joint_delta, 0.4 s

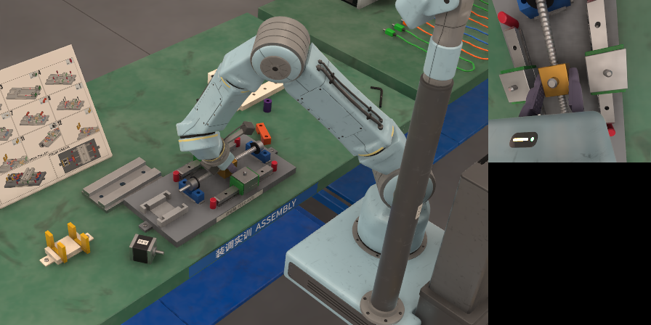R joints -49 38 -19 118 -40 54 -49, 433 138 52, 2 -58 -82, -100 1 -4, 35. Torso joints 524. Base. Camera -554 1141 1217, 53 -56 -63, -70 -71 4

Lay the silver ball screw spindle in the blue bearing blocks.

R500510501501501489511465 B500500500
